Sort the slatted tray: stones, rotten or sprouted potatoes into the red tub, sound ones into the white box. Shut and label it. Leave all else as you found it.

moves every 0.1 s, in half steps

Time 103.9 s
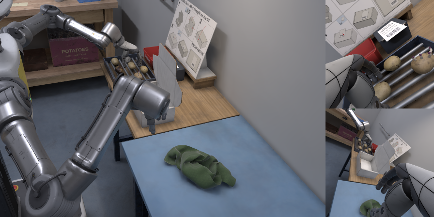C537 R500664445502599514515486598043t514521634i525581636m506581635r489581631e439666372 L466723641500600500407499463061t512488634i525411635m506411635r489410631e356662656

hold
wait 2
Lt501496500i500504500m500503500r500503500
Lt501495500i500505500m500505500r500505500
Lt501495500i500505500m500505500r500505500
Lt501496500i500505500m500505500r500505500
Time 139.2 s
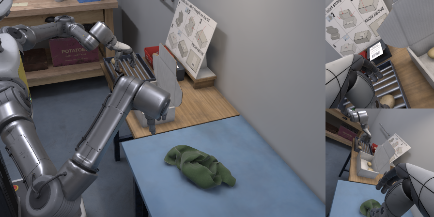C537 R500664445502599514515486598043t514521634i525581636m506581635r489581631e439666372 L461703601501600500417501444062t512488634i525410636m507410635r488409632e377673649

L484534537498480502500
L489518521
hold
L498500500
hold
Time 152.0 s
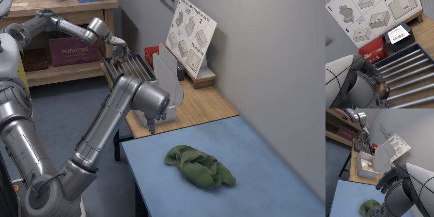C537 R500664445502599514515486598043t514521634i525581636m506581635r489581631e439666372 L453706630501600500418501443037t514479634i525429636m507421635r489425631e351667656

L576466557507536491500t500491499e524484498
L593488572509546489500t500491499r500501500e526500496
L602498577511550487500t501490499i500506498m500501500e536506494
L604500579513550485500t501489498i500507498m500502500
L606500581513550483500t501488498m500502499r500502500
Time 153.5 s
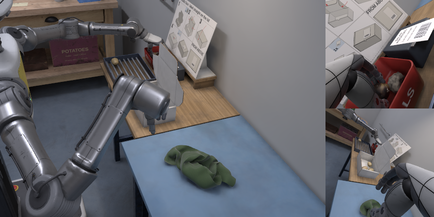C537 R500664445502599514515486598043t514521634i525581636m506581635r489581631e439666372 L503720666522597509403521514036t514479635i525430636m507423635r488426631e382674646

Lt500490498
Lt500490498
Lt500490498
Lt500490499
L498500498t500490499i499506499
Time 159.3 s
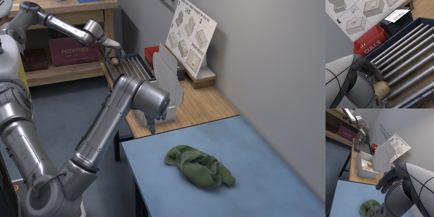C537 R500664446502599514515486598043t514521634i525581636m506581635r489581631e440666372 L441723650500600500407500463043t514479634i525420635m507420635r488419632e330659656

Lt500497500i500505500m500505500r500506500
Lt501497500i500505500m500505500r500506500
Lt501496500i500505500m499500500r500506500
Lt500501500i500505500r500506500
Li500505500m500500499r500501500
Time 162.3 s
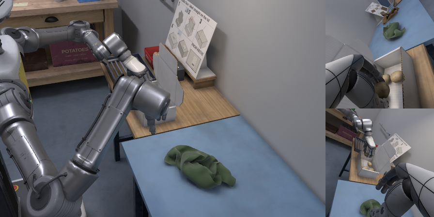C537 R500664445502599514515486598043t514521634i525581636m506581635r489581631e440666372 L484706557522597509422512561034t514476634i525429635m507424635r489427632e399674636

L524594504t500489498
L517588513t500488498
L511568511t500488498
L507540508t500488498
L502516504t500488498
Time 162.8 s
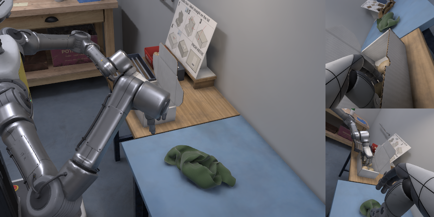C537 R500664445502599514515486598043t514521634i525581636m506581635r489581631e440666372 L489725557523597509422513562034t514477634i525429635m507424635r489427632e398687633

Lt500492498i499502499m500503499r500502499
Lt500492498
Lt500492498
Lt500492499r500501500
Lt500492499
L498496502t500492499
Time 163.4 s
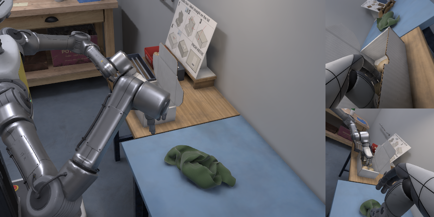C537 R500664445502599514515486598043t514521634i525581636m506581635r489581631e440666372 L489726558523597509422513561035t514477634i525429635m507424635r489427632e397687633

Lt500492499
L496496502t500492499
Lt500492499i500503500
L498498502t500492499
R498498506500496498500 Lt500494499i500502500m500502500
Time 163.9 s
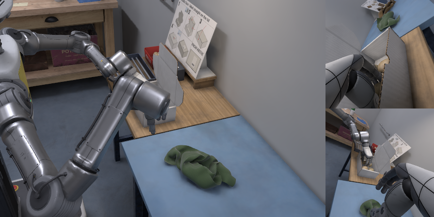C537 R500664445502599514515486598043t514521634i525581636m506581635r489581631e440666372 L489726558523597509422513561035t514477634i525428635m507424635r489427632e397687633

R509502538501480492500 L498498500t500498500i500501500m500501500r500501500
R521506571505462484500 L496496500t500501500i500500499m500499500r500499500
R528508586507454480500 L496490502i500499500
R528510588507452480500 L494476500t500501500m500499500r500499500
R526508586507454480500 L484438495i500498500m500499500r500498500
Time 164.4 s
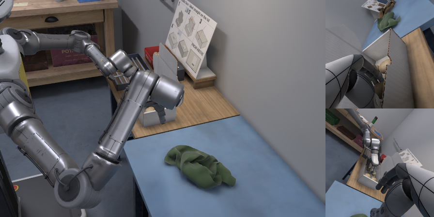C537 R506666463510598520481483597043t514521634i525581636m506581635r489581631e454671385 L489724558523597509422513561038t514479634i525427636m507423635r489426632e397686634

R524508585507454480500 L475402492t500503500i500497500m500497500r500497500
R524508585507454480500 L474390502502508498500t499505500i500491500m500493500r500491500
R526508586506454478500 L477394516504518498500t499504500i500491500m500495500r500491500
R528508588504454478500 L483406545508540493500t500502500i500493500
R528510588505454480500e548488589 L489414569511562487500
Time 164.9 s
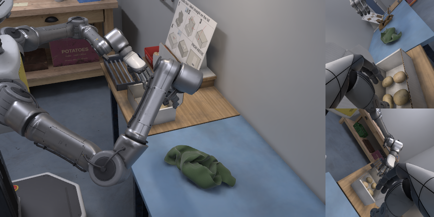C537 R515669486517594531438485577043t514521634i525581636m506581635r489581631e470675409 L484698561527596508433513573050t513483634i525418635m507416635r488416632e395667640

R528508586507454480500e542476583 L494416585511572483500
R528508584507454480500e538464582 L498416586509574483500
R528508584506454478500e534456582 L508424582509574483500
R528510584504454478500e530450586 L517436575511576485500t500499500
R530510584505454480500e524446593 L531454566511576485500
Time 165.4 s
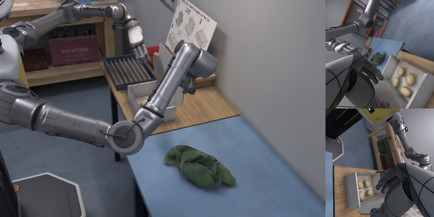C537 R522672510517588544409496542043t514521634i525581636m506581635r489581631e480665431 L485678582543590494496509600050t513483634i525417635m507416635r488415632e388652645

R527508578507458480500e521450595 L542468555511576485500
R515504547505474486500e512470565 L556480550513574483500
R503498514 L557486542513568485500
R498498494500500498500 L534494522509542491500
L510496503506516498500
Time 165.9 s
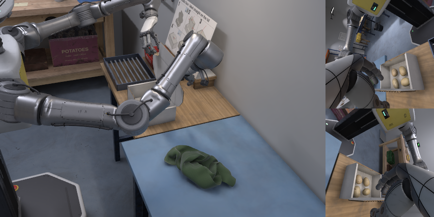C537 R527674521515586549403504523043t514521634i525581636m506581635r489581631e482658443 L498673593545585474553497584049t513482634i525417635m507416635r488415632e408649631

hold
hold
hold
hold
R500500500 L498500496
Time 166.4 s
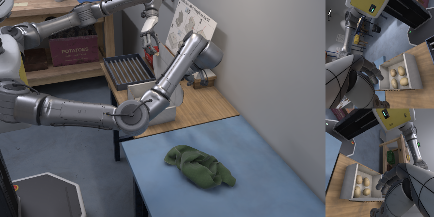C537 R527674521515586549403504523043t514521634i525581636m506581635r489581631e482658443 L498673594545586475554496584049t513482634i525417635m507416635r488415632e409649630

R500500500 L498500496
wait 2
L498498498
hold
R496498500 L496498500t500499500r500504499
R494498504e503492510 L492498503t500495500i499503500m500502500
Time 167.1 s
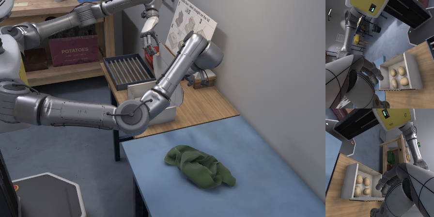C537 R527674521515586549403504523043t514521634i525581636m506581635r489581631e482658444 L498673593545586475554496584049t513482634i525417635m507416635r488416632e409649630

R494498506e500488504 L490498505500498500500t500498500i500502500r500501500
R494496506500498500500e500486506 L490498507t500497500m500501500r500501500
R493502509e501494510 L490502505t500500499i500501500m500501500
R493510511e501500510 L494510500r500501500
R493522513 L498522494t500501500
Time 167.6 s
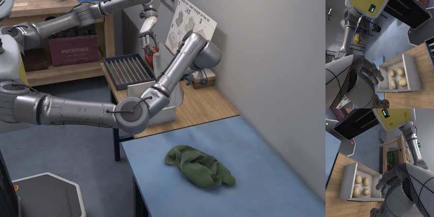C537 R526675524515586549403504522043t514521634i525581636m506581635r489581631e482656444 L497675594545586475554496584044t514479634i525419635m507419635r489419631e407650632

R491534515 L503536486
R489542517 L505542482
R491542517 L505542482
R489534513500508500500 L501532482500490500500
R487520509498526502500 L497520482500474504500
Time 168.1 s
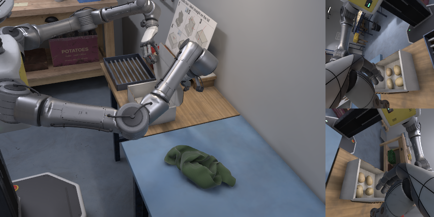C537 R524685528515586549403504524043t514521634i525581636m506581635r489581631e482663443 L498685590546586477551496586044t514480634i525419635m507419635r489419631e407656632

R484506507494540504500 L493508484500460506500
R482500505494546506500 L491498485499454508500
R482496503495546508500 L489496487499452510500e473494522
R480496503495546510500 L489496487497454512500e475484522
R480496503493546513500e495508478 L489494485495454512500t500499500e481486517
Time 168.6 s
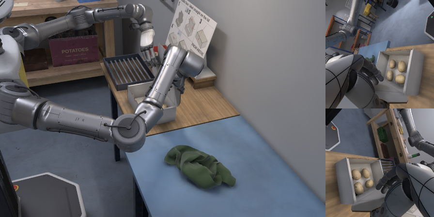C537 R521686529527590534420501560044t514520634i525581636m506581635r489582631e480666433 L496686587543590495513499599045t514480634i525419635m507419635r489418631e399655638

R478494505493546515500 L489494481495454514500
R479494509495546516500 L491494479493454515500
R477494512497546516500 L492494476491454517500
R479494513497544518500t500503500r499500500 L494494476489456517500t501497500
R479494515497540518500 L496494474487460515500
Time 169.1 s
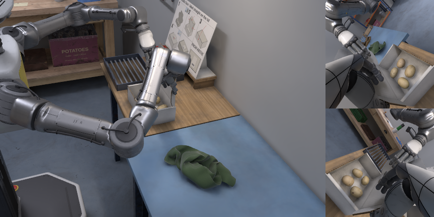C537 R515686531523596518453495588046t513518634i525581636m506581635r489581631e479666429 L494685582529596504471505596046t513481634i525419635m507419635r489420631e396652640

R479494519499536518500t501504500 L498494472487464511500t501496499
R482496523501530516500t501505500 L500494472489470509500t501495499
R482496523503524512500r499502500 L502496472491476509500r499498500
R484496523503516510500t501506499 L504496472490484505500t501494499
R489498513511502507500 L501496482488498497500
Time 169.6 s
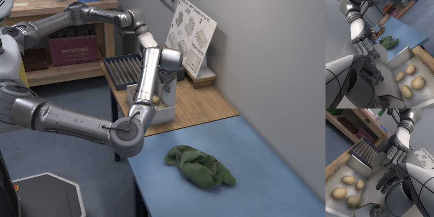C537 R511685536514598513477490597045t513519635i525581636m506581635r488581631e479666430 L495685575520598500447511584045t513481634i525419635m507419635r488419631e398651639

R494498496522484502500t501506499r500502501 L492498501483516487500r500498501e485530511
R497498482530472502500 L487498513477528482500t501495500e477544516
R500498478532468502500r501500500 L485498515475532480500r501500500e477554514
R503500484526474502500 L489500513481526483500
L495502508489514491500r500501499
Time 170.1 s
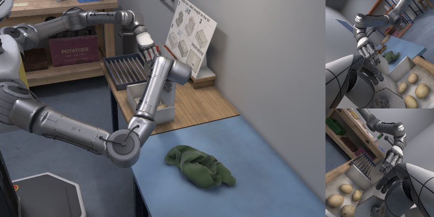C537 R510685534506592538459467585042t514523634i525581636m506581635r489582631e477675426 L493684576531592477469533589042t514477634i525420635m507419635r489418631e392661643

Rt500502500 Lt500499500r500501500
Rt500501500
L498498498
Rt500501500 Lt500500501
Rt500499500i500496500m500496500r500497500 Lt500501500i500504500m500504500r500504500
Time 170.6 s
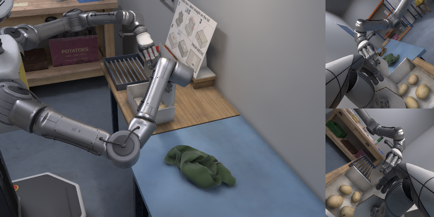C537 R510685534505592539458466584042t514523634i525581636m506581635r489582631e477676426 L493684577532592475471534589042t514478634i525420635m507419635r489419631e392662643

Ri500494500m500495500r500495500 Li500505500m500505500r500505500
Ri500494500m500495500r500495500 Li500505500m500505500r500505500
Ri500494500m500495500r500495500 Li500505500m500505500r500505500
Rt500501500i500494500m500495500r500495500 L498498498t500499500i500505500m500505500r500505500
Rt500501500i500494500m500495500r500495500 Li500505500m500505500r500505500
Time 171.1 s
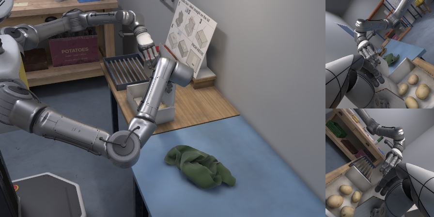C537 R510685534505592539458467584036t514520634i525572636m506573635r489574631e477676426 L493684577532592475471534589037t514480634i525427636m507427635r489427631e392662643

Ri500494500m500495500r500495500 Lt500499500i500505500m500505500r500505500
Rt500501500i500494500m500495500r500495500 Li500505500m500505500r500505500
Ri500494500m500495500r500495500 Li500505500m500505500r500505500
Rt500501500i500493500m500495500r500495500 Li500505500m500505500r500505500
Ri500493500m500495500r500495500 Li500506500m500505500r500505500
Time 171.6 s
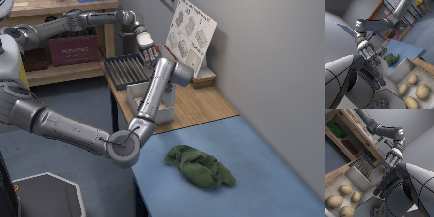C537 R510685534505592539458467584028t513520634i525562636m506565635r489566631e477676426 L493684576532592475471534589030t513480634i525435636m507434635r489435631e392662643

Ri500493500m500495500r500495500 Li500506500m500505500r500505500
Ri500495499m500495500r500495500 Li500506500m500505500r500505500
Rm500495500r500495500 Li500506500m500505500r500506500
Rm500495500r500495500 Li500505500m500506500r500506500
Rt501508499i500498499m500500499r500493500 Lt501493500i500502499m500500499r500506500
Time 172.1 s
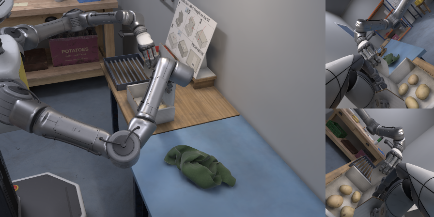C537 R510685534505592539458467584021t513519634i525555635m506557636r489559631e477676426 L493684576532592475471534589021t513480634i525444636m507442636r489443632e392662643

Rt501514498i499495498m500500498r500493500 Lt501487499i499503498m499500499
Rt502519497i498492497m500499498 Lt502482497i499505497m499501498
Rt502519496i498492497m500497498 Lt502481496i499506497m500503499
Rt501516496m500496499 Lt501485496i499505498m500503499
Rt501513497i499494498m500496500 Lt501486497i499506499m500505499r500502500
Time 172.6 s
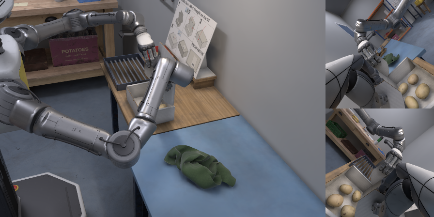C537 R511685534505592539458467584004t516532633i523549633m506555633r489552631e477676426 L493685577532592475471534589004t516467633i524449633m506445634r489447632e392662643

Rt500513497i499493498m500497500 Lt501488497i499507499
Rt501513497i498492497m500497500 Lt501487497i498508498m500504500
R496498500t501515497m500497500 Lt501486496i497510496m500504500
Rt501515496 L498496496500500500500t501485496
Rt501516496 L498496496t501484496i498508497
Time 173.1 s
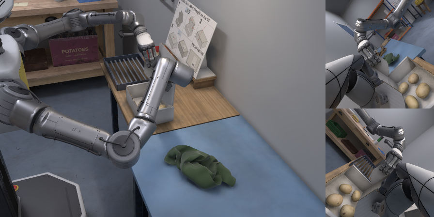C537 R511685534505592539458467584001t515531634i523548634m506550633r489552631e477676426 L493685577531592476470534589001t516468634i523451634m506451633r489449632e392662643

Rt501516496 Lt501484496i499507497
R492498503502498498500t501515496 L496498496500500498500t501483496
R486502503504498494500t501515496 L491500491502502494500t501483495
R478506502505500488500t501516496 L483504487505502488500t501483495
R470510496511500479500t501516496 L475508484508502477500t501483495e473506514
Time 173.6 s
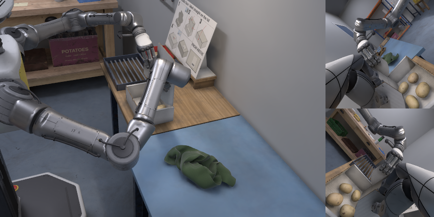C537 R509686534510591540456468584002t515531634i523548634m506550633r489552631e476677424 L492685576535591478472533590001t515469634i524451634m506452633r489449632e390662644

R461514491514498471500t501516496 L469514482510500469500t501483495e461512519
R459520489516498467500t501516496 L465518480512500465500t502483495e453520521
R463526488516498465500t501516496 L463524483512502465500t502483495e453528519
R465528490516498465500t501516496 L467526484512502465500t502483495e457534515
R469530488516498467500t501516496 L469526486512502465500t502483495e457540513
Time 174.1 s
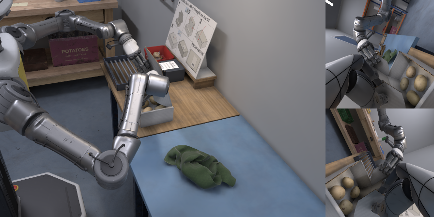C537 R501691531535579550447472580002t515531634i523548634m506550633r489552631e468685410 L484690573560579489480528594001t515468634i524451634m506452633r489449632e377666649

R471530488516498469500t501516496 L469528488512504465500t502483495
R475530490514498469500t501516496 L473528490512504467500t502483495
R479530491512498471500t501516496 L477526492510502471500t502483496
R483522493509498479500t501515496 L483520493506502478500t502483496
R492512497505498490500t501515496 Lt502483495
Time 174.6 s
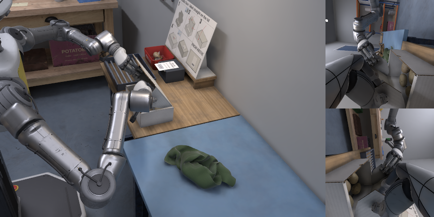C537 R496697528553562558441478578001t515532634i523548634m506550633r489552631e458695402 L479697571579561496488523597000t516468634i524451634m506451633r489449632e368680650

Rt501515496 L496500496t502484495
Rt501515496 L498498496
Rt500515496
Rt500515496
Rt500515496
Rt500515496 Lt501492498i499503499
Rt500515496 Lt500499500i500499500
Rt500515496 Lt500501500m500499500r500499500
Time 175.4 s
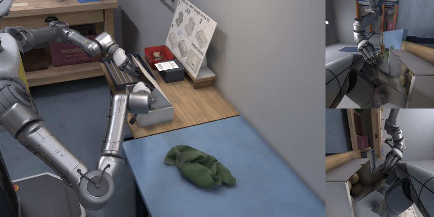C537 R496697528554561559440478577001t516532634i523548634m506550633r489552631e458696402 L479697571580560496488523597002t515469634i524451634m506451633r489449632e367681650

Rt500515496
Rt500515496 Lt500499499i500498501m500498500r500498500
Rt500515496 Li501496501m500498500r500498500
Rt500515496 Lt500501499i502491502m500494500r500494500
Rt500515496 Lt499505500i500491500m500486501r500488500
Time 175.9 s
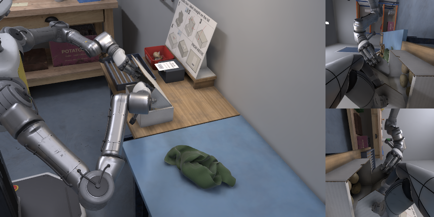C537 R496697528554560559440478577001t516532634i523548634m506550633r489552631e458696402 L478697571580560495489523597007t515473634i524451634m506448633r489446632e367681650

Rt500515496 Lt499508500i501483501m500484501r500485500
Rt500514496 Lt498511500i501478501m500482502r500483500
Rt500514496 Lt498510500i501481501m500486502r500487500
Rt500514496 Lt499506500i500488501m500491501r500492500
Rt500514496 Lt500499500i500495500
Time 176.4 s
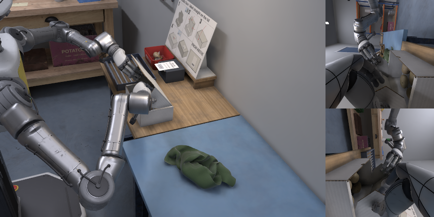C537 R496697528554560559440478577000t516533634i523548634m506550633r489552631e458696402 L479697571580560495489523597045t513486634i525425636m506425636r489424631e367681650

Rt500514496 Lt501495500
Rt500514496 L484488503t501494501
Rt499514496 L459470509
Rt499514496 L445456516508508501500t501496500
Rt499514496 L447448524520522505500
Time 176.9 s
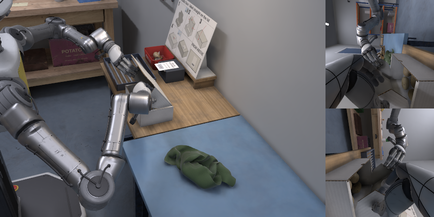C537 R496697528554560559440478577000t516533634i523548634m506550633r489552631e458696402 L472692573579560495491521597040t514480634i525423636m506424635r489423632e362674653

Rt499514496e502500504 L462446529530532506500t501497500e485338519
R498500500t499514496e502500504 L476448528535536508500t500497500e504394504
Rt499515495m500497499 L482452523537540510500e524446494
Rt499515495 L484450523541546511500
Rt499515495 L482438527551558513500t500499500
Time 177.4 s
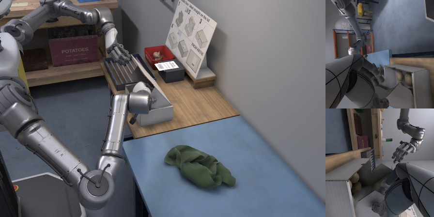C537 R496697528554560559440478577000t516533633i523548634m507549634r489552631e458696402 L464679580573568489524489596036t514476634i525423636m506424635r489423632e363648654

Rt499515496 L481430519559564512500
Rt499515496 L491434493557562512500
Rt499515496 L505448458551554513500
Rt499515495 L520462416543544511500e629448427
Rt499515495 L528472388537538508500e634450409
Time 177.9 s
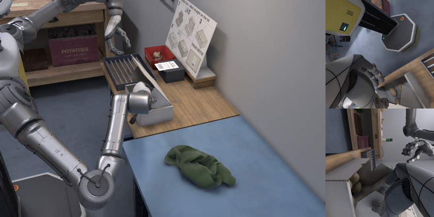C537 R496697528554560559440478577000t516533634i523548634m507549634r489552631e458696402 L464665574560579489569456558036t514475634i525423636m506423635r489423632e388634643

Rt499515495 L532476378535534508500e629454395
Rt499515496 L532484384532530502500e613462392
Rt499515496 L537504401525516484500e578480416
Rt499515496i499492496 L539522423516504471500e548496445
Rt499515496 L535530450510500469500
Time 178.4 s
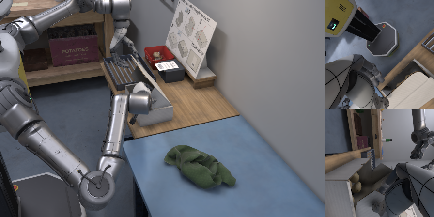C537 R496697528554560559440478577000t516533634i524548634m507550634r489552632e458696402 L474665546563577498574440529036t514475634i525423636m506423635r489423632e414626620

Rt499515496 L530532472506500476500
Rt499515496i497493497 L526532492505500482500
Rt499515496 L516530505503500486500
Rt499515496 L507516508
Rt499515496i496492496 L500504504
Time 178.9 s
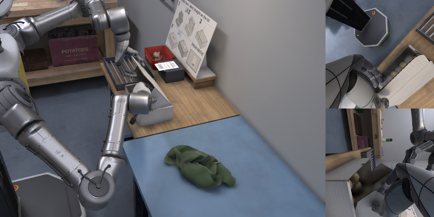C537 R496697528554560559440478577000t516533634i526548634m507550634r489552632e458696402 L481672543574567502565428526036t514475634i525423636m506423635r489423632e417630618

Rt499515495
Rt499515495i496492496
Rt499515495
Rt499514496i496491496
Rt499514496 L496498504
